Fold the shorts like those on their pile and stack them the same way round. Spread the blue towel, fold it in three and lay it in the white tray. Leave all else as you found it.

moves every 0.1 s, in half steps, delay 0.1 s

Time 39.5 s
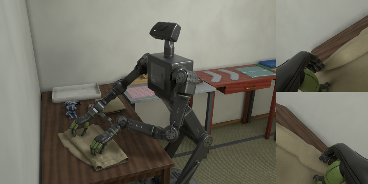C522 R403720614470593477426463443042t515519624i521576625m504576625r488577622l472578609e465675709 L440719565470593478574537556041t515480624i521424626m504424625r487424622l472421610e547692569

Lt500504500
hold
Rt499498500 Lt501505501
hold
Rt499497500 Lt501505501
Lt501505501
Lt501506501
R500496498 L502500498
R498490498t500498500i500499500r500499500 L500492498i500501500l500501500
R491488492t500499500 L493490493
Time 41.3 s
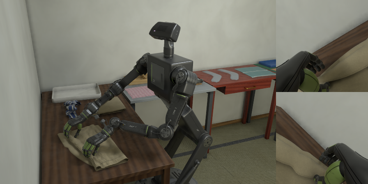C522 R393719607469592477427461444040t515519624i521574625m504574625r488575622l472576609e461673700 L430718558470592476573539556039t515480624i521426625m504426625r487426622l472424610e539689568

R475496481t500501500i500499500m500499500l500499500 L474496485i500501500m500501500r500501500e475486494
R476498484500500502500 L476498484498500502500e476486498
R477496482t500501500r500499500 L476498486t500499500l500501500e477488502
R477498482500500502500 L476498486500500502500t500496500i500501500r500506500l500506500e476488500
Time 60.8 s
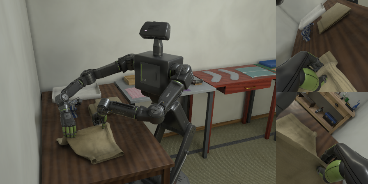C522 R402701583500600500547499412004t518542622i521562626m504560625r487557622l472557610e415641672 L444700606499600500547500412005t516459622i521438625m504440625r487442622l472442610e525658563

R504454501 L504452501
R504456501t501522490e494476497 L504458501
R502460500m501492497 L504462501
R502466500 L502468500
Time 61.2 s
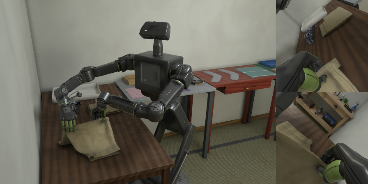C522 R402691583500600500547500412004t518542622i522562626m504560625r488556622l472556609e414636673 L444690606499600500547500412005t516459622i521438625m504440625r487442622l472442610e524654561

R504474501i498481493 L502472500
R504484501 L504484503500500498500
hold
Rl500499500
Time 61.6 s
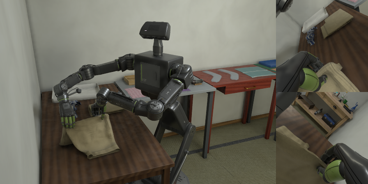C522 R402686583500600500547500412004t518542622i520562626m505560625r488556622l472556609e413633674 L444685606500600500547500412005t516459622i521438625m504440625r487442622l472442610e523651561

hold
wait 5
R502494500 L504496499
R504488501 L502490498
R504480501 L502480498
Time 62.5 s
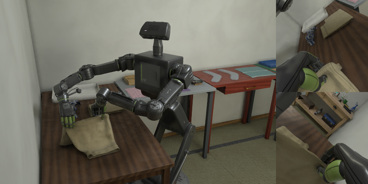C522 R402686584501600500547500412004t518542622i520562626m505560625r488556622l472555609e413634674 L444685606500600500547500412005t516459622i521438625m504440625r487442622l472442610e523651561

R504470501r500498500 L502468500498500500500
R504460501498502500500 L504458501498502500500
R504450503 L504450499
R502444502498502500500r500498499 L504446499498502500500
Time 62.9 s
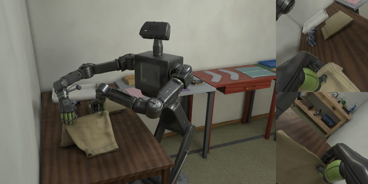C522 R402679583501600499546499411004t518542622i520562626m505560625r488555623l472555609e413631674 L444678605501600499546499411005t516459622i521438625m504440625r487442622l472442610e521648560

R502442502498504500500 L506444499496504499500
R502444502498504500500 L505444497
R502448502498504500500m500492497e498474502 L505448497498504500500
R504454503498504500500 L505454497498504500500e490468498
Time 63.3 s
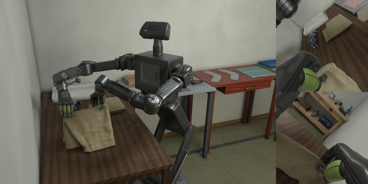C522 R402668584501600497544497410004t518542622i520562626m505560625r487555622l472555609e412627676 L444667605501600498544497410005t516459622i521438625m504440625r487442622l472442610e519642559

R504460503498506498500 L507460495498506500500e490468498
R501464504496508497500t501523489 L508466491496508497500
R499466506496512499500 L508466489496512497500
R500466510496514499500 L509464485496514499500
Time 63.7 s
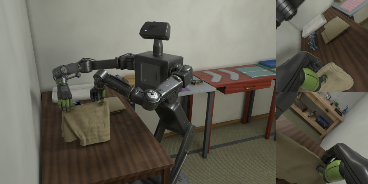C522 R402660584502600495539495408004t517542622i520562626m504559625r487555622l472555609e411623678 L445659603502600495539495408005t516459622i521438625m504440625r487442622l472442610e517636559

R502466511494518499500 L511466482494518499500l500501500
R500464510494520499500 L512466480494520499500
R500466512494522497500 L510468479494522499500
R502468513494522499500i500480493 L510470477494522499500
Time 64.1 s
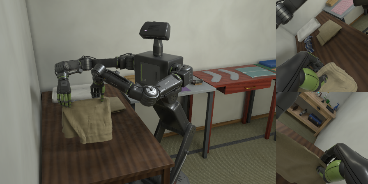C522 R401653586502600491526491404004t517542622i520562626m504559625r487555622l472555609e410621683 L447652599502600491526491404005t517459622i521438625m504440625r487442622l472443610e515630560

R504470515494522499500 L510470477494522499500e491460505
R504472515494522499500 L508472477494522499500e493452503
R504474513494522499500m500491496r500497499l500499500e499498516 L508474477494522499500e495452503
R504478511494520499500e500490524 L508478479494520499500i499517494e499458506
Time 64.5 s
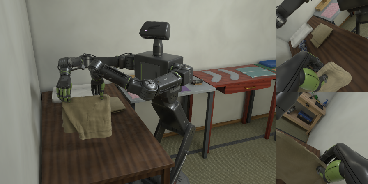C522 R401647589501599487510487401004t517541622i521561626m504560626r487555622l472555609e410618690 L448646594501599487510486401005t517459622i521438625m504440625r488443622l472443610e514622560

R505480509494518501500 L505480483496516501500e497466506
R505484509496514501500 L507484485496514501500e497474506
R505488507498510500500t502524489 L506486489496510501500m500508497r500502500e497480506
R506490503498506500500 L503490492498506500500e495482507
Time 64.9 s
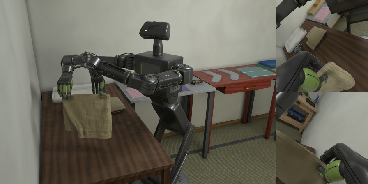C522 R401644591500599483498483402004t517541622i521561626m504559625r487555622l472554609e410616695 L448643590500599483498483401005t518459622i521438625m504440625r488443622l472443610e514614561

R504496501500504500500 Le497492506
Ri499480492 Lr500502499
hold
R504496501
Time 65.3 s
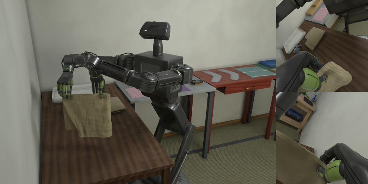C522 R401644591499598483495483402004t517541623i522561626m504559625r487555622l472554609e410616696 L448642589500598483496483402005t518459622i520438625m504441625r487444622l472443610e513612561

hold
hold
hold
R504496503 L506498501
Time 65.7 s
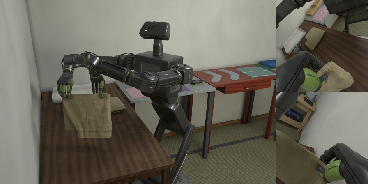C522 R401643591499599483495483402004t517541623i522561626m504559625r487555622l472554609e410616696 L448642589500598483496483402005t518459622i520438625m504441625r487444622l472443610e513612561

hold
R504496501 L504496499500500502500
hold
L504496501
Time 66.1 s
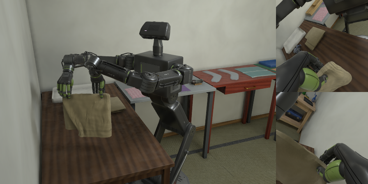C522 R401643591499599483495483402004t517541623i522561626m504559625r487555622l472554609e410616696 L448642589499598483496483402005t518459622i520438625m504441625r487444622l472443610e514612561

hold
hold
L504498501
B500500499
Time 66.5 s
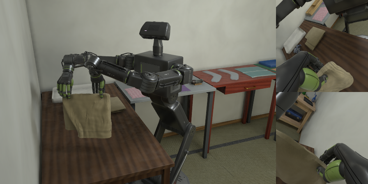C522 R401643591499599483495483402004t517541623i522561626m504559625r487555622l472554609e410616696 L448642589499598483496483402005t518459622i520438625m504441625r487444622l472443610e514612561

B499499494
B499497484
R504496503 B498495474
B497493464
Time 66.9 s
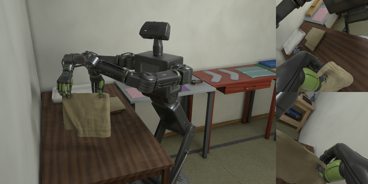C522 R399643596499599483492483402004t517541623i522561626m504559625r487555622l472554609e411616699 L446642592498598483493483402005t518459622i520438625m504441625r487444622l472443609e511612562

B496491455
B495490447
B494489440
B493488434
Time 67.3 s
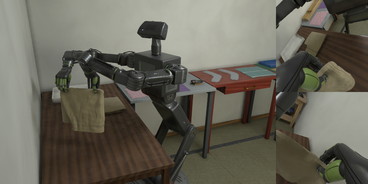C522 R389643621497599483479483404004t517541623i522561626m504559625r487555622l472554609e416616719 L435643610496598483479483404004t518459622i520438625m504441625r487444622l472443610e497612570

B493487428
B493486425
B492485421
B492485420
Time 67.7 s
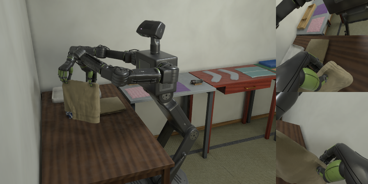C522 R382643660493598484458483411004t517541623i522561626m504559625r487555622l472554609e429616750 L425642640493598484459483411004t519459622i520438625m504441625r487444622l472443609e477612586

B492485418
B492486420
Rt502525488 B492486422
B493486425
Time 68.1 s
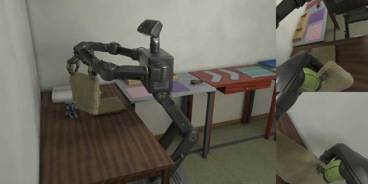C522 R385643705489598486438483424004t517541623i522561626m504559625r487555622l472554609e452616780 L421642675489598486438482423004t519459622i520438625m504441625r487444622l472443609e459612610

B493487430
B494488436
B495490443
Lt499478490 B495491450
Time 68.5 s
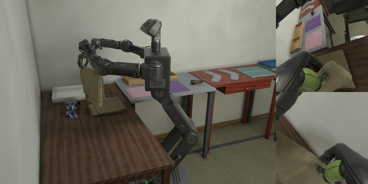C522 R395643741487598489423483438004t516541623i522561626m504559625r487555622l472554609e477616801 L425642704486598489424482438004t520459622i520438625m504442625r487444622l472443610e448613634

B496492458
B497494467
Li500518494r500502500l500501500 B498496477
B499497487
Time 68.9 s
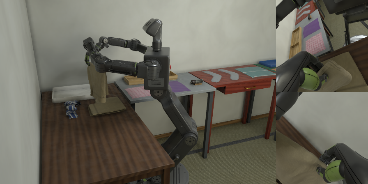C522 R404643760485598490417483448004t516541623i522561626m504559625r487555622l472554609e494616812 L430642720485598491417482447003t520458622i520438625m504441625r487444622l472443610e444613649

Lt499478489
Lt499477489m501508497
hold
hold
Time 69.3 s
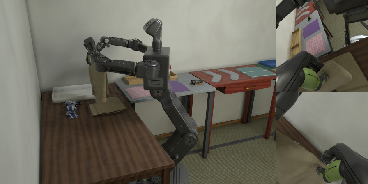C522 R405643762485599491416483449004t516541623i522561626m504559625r487555622l472554609e497616813 L430643722485598491416483448003t520459623i521438626m504442625r487445622l472444609e443613652

hold
Lr500502499l500501500
hold
R501498496 L501498496
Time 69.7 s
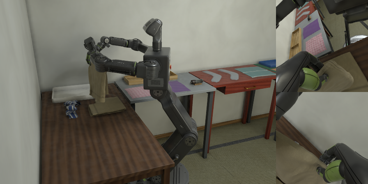C522 R406643762485598491416483449004t516541623i522561626m504559625r487555622l472554609e498616813 L430642722485598491416482448003t520459623i521438626m504442625r487445622l472445610e443612652

hold
hold
hold
hold
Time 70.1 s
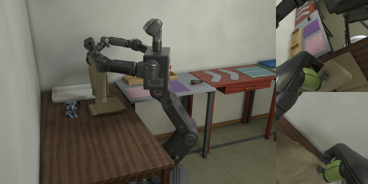C522 R405643762485599491416483449004t516541623i522561626m504559625r487555622l472554609e497616813 L430643722485598491416483448003t520459623i521438626m504442625r487445622l472445609e443613652

hold
hold
hold
hold
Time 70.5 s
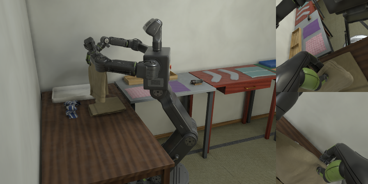C522 R405643762485599491416483449004t516541623i522561626m504559625r487555622l472554609e497616813 L430643722485598491416483448003t521459623i521438626m504442625r487445622l472445609e443613652

hold
hold
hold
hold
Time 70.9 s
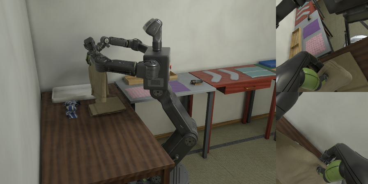C522 R405643762485599491416483449004t516541623i522561626m504559625r487555622l472554609e498616813 L430643722485598491416483448003t521459623i521438626m504442625r487445622l472445609e443613652

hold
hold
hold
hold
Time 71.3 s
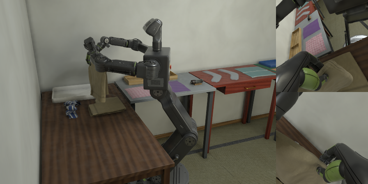C522 R405643762485599491416483449004t516541623i522561626m504559625r487555622l472554609e497616813 L430643722485598491416483448003t521459623i521438626m504442625r487445622l472445609e443613652

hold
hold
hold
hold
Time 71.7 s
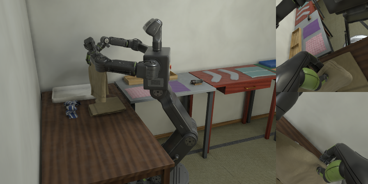C522 R405643762485599491416483449004t516541623i522561626m504559625r487555622l472554609e497616813 L430643722485598491416483448003t521459623i521438626m504442625r487445622l472445609e443613652

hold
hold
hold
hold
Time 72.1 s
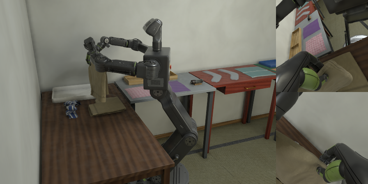C522 R405643762485599491416483449004t516541623i522561626m504559625r487555622l472554609e497616813 L430643722485598491416483448003t521459623i521438626m504442625r487445622l472445609e443613652

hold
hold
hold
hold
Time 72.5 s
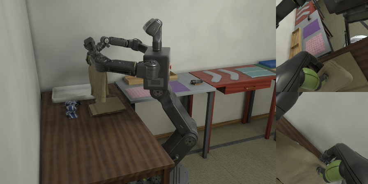C522 R405643762485599491416483449004t516541623i522561626m504559625r487555622l472554609e497616813 L430643722485598491416483448003t521459623i521438626m504442625r487445622l472445609e443613652

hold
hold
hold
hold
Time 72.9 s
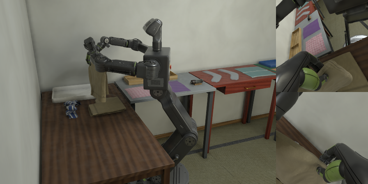C522 R405643762485599491416483449004t516541623i522561626m504559625r487555622l472554609e497616813 L430643722485598491416483448003t521459623i521438626m504442625r487445622l472445609e443613652

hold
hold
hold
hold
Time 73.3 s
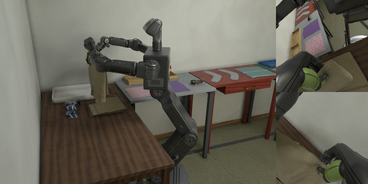C522 R405643762485599491416483449004t516541623i522561626m504559625r487555622l472554609e497616813 L430643722485598491416483448003t521459623i521438626m504442625r487445622l472445609e443613652

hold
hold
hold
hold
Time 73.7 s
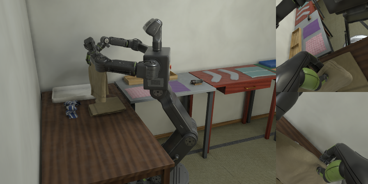C522 R405643762485599491416483449004t516541623i522561626m504559625r487555622l472554609e497616813 L430643722485598491416483448003t521459623i521438626m504442625r487445622l472445609e443613652

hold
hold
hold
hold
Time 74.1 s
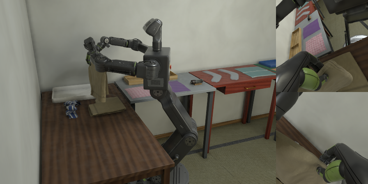C522 R405643762485599491416483449004t516541623i522561626m504559625r487555622l472554609e497616813 L430643722485598491416483448003t521459623i521438626m504442625r487445622l472445609e443613652

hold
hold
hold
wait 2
R499498494 L499498492500502500500
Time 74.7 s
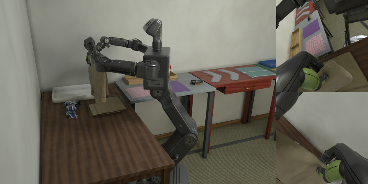C522 R405643762485599491416483449004t516541623i522561626m504559625r487555622l472554609e497616813 L430643722485598491416483448003t521459623i521438626m504442625r487445622l472445609e443613652

R496498489500502502500 L493498484500504502500
R491500480499506504500 L482498475497506504500e502488490
R486500473497508506500 L476498465497506504500e501480484
R481500466497510506500 L469500458497508506500e498488486
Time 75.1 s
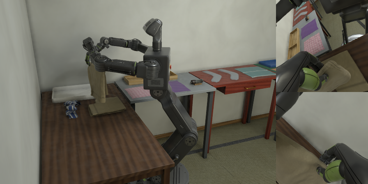C522 R404644760483598491415481451004t516541623i522561626m504559625r487555622l472554609e496616813 L427643719483598490415481451003t521459623i521438626m504442625r487445622l472445609e443612651

R478500462497510506500 L463504455497510506500e501494484
R477502459497510508500 L460504452497512508500e501490484
R477506459497512508500 L460504450497512508500e501484484
R477504459497512508500 L462504451497512508500e501486482
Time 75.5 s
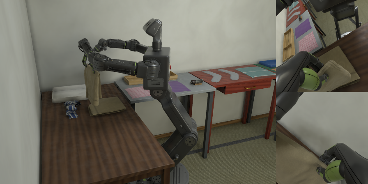C522 R398645752478597489412476458004t516541623i522561626m504559625r487555622l472554609e492616810 L418644709478597489412476459003t521459623i521439626m504442625r487445622l472445609e443609647

R478504462497512508500 L463506453497510508500
R482506464497510508500 L467506458499508508500
R485508469499508508500 L472508465499508508500
R490508478499506508500 L480508474497506508500
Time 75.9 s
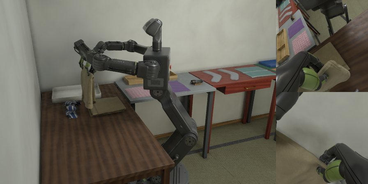C522 R393647744473596489411470466004t516541623i522561626m504559625r487555622l472554609e487617806 L410646700473596490411471465003t521459623i521439626m504442625r487445622l472445609e442608642

R496508485499504506500 L489508482497504506500
R501510492 L498510489499502504500
R503514496499502504500 L505514495499500504500
R504522499 L507520497
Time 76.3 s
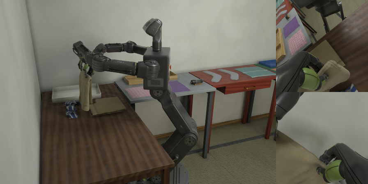C522 R391649741469594489411467468004t516541623i522561626m504559625r487555622l472554609e485619805 L407649697469594489411467468003t521459623i521439626m504442625r487445622l472445609e442608640

R504526499498500502500 L504526499500500502500
R504528499 L504530499500500502500
R506530499500500502500 L507530497499500504500
R506530499499500504500 L509530497e499510492
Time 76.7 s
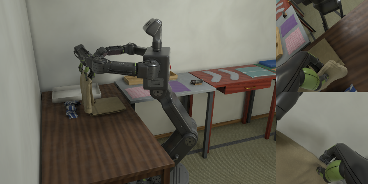C522 R392656742468594488411466469004t516541623i522561626m504559625r487555622l472554609e486623805 L407655697467594488412465469003t521459623i521439626m504442625r487445622l472445609e442612639

R508528499 L508528499500500502500
R510526502500500502500e506514503 L510526500500500502500
R512526502e506510503 L512526500
R514526502500500502500e509512506 L516526503500500502500
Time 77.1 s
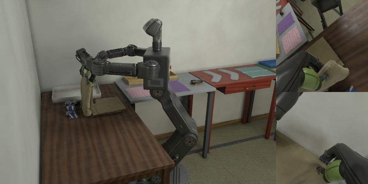C522 R393663742466593488412464469004t516541623i522561626m504559625r487555622l472554609e488627806 L409662697466593488412464469003t521459623i521439626m504442625r487445622l472445609e441614637

R520528503 L520528503
R523526506500502502500 L524526504500500502500
R525524506 L528524505
R527524507500500502500 L530524505500500502500
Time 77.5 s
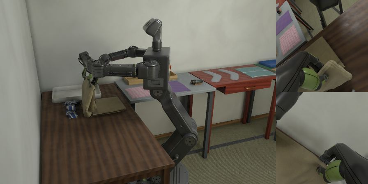C522 R397669743465593488412463469004t516541623i522561626m504559625r487555622l472554609e491630808 L413668699465593487413462469003t521459623i521439626m504442625r487445622l472445609e441617636

R527524507499500504500 L528524505
R527524507 L527524507500500502500
R527522509500500502500 L529524507500500502500
R529522509500500502500 L529522507
